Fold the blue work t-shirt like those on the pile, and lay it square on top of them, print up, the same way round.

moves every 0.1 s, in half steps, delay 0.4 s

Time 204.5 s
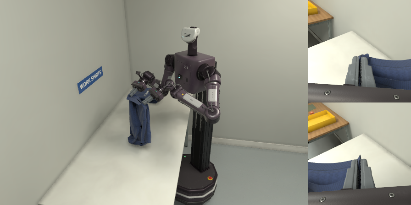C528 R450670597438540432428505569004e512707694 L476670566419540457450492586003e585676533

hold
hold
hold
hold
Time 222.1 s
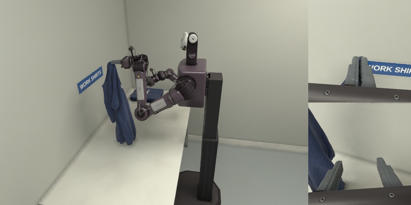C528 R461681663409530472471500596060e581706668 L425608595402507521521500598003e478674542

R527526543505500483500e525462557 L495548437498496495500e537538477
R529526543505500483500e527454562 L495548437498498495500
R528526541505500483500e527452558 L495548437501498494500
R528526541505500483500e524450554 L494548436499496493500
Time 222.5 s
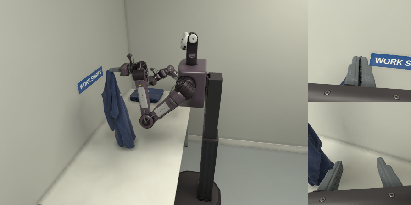C528 R465687672413542473471500596060e583703677 L423618583402510519519500598003e485684536

R527524543507500484500e523446552 L494546434499494493500
R527526543505500483500e521446547 L494546434500496491500
R527524543505500483500e514448541 L496546435500496491500
R527524543505500483500e509458535 L497544437499496493500
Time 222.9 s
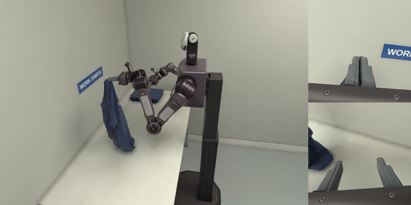C528 R471693682420554475471500596060e589693689 L422629569403515517517500599003e494693532

R526522540505500485500e509458530 L497540437499496493500
R526522536505500485500e509454530 L496540439499496493500
R524522535507500485500e504458526 L497540442499496493500e526510472
R523520532507500485500e502460525 L498534445501496494500e523506464
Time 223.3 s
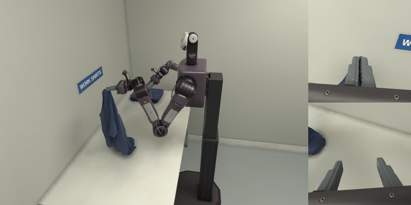C528 R477699692428566478471500596060e594682699 L420640555403521514514500599003e503700533

R523516532504500486500e502458525 L499530449501496494500e520506470
R522516529503500488500e498468519 L500530456498496495500e519506478
R519516526505500489500 L500526461500498496500e518506480
R515512524504500491500 L500520465500498496500e519500467
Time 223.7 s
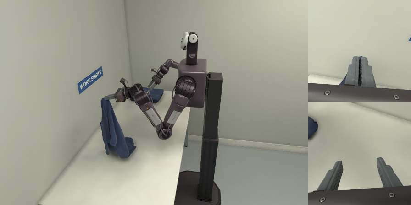C528 R482704700436574480471500596060e596673704 L419649543404526511511500599003e509703531

R513508519503500493500 L500516470e519498458
R509504509502500495500 Le510498472
hold
R503498499
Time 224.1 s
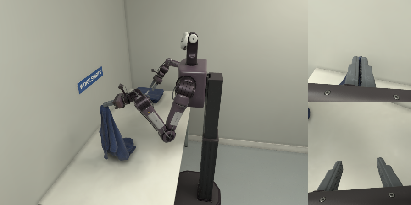C528 R486708707443580483470500596060e597667708 L418655534405530509509500600003e514704525

R503500499
L503498497
hold
hold
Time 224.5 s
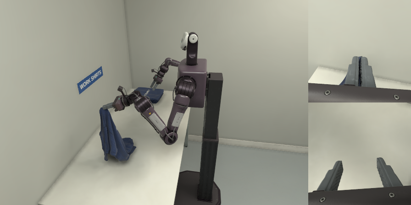C528 R487709709445582483470500596060e596665709 L418657531405531508509500600003e516704519

hold
hold
hold
hold
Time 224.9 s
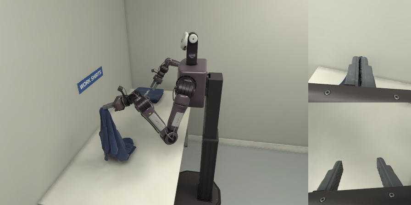C528 R487709709445582483470500596060e596665709 L418657531405531508509500600003e516704519

hold
hold
hold
hold
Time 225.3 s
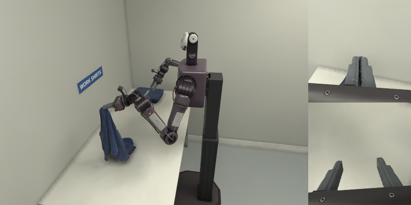C528 R487709709445582483470500596060e596665709 L418657531405531508509500600003e516704519

hold
hold
hold
hold
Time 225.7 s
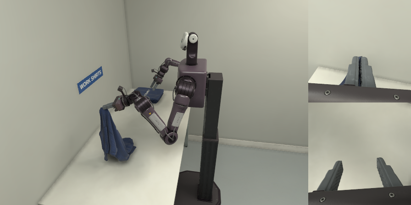C528 R487709709445582483470500596060e596665709 L418657531405531508509500600003e516704519

hold
L513508490499500497500e508496477
L524518485501500494500e520492456
L533524480501502492500e528490447
L537530477500502491500e538490445
L541536477498502490500e552488438
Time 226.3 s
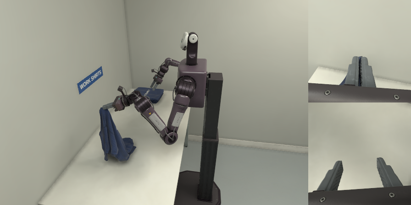C528 R487709709445582483470500596060e596665709 L418657531405531508509500600003e516704519

L544540474499504488500e564484434
L547542473499504488500e574480441
L550546472499502488500e581480451
L552550471499502487500e588478460
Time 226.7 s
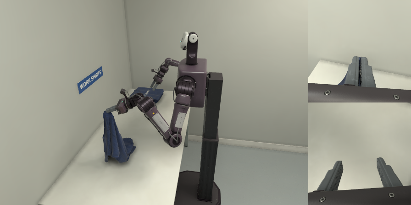C528 R487709709445582483470500596060e596665709 L424662528407536509509500600003e523702509

L552554471499504487500e592474471
L552554471499504487500e589478487
L552558471498504486500e578488506
L552560471498504486500e577482508
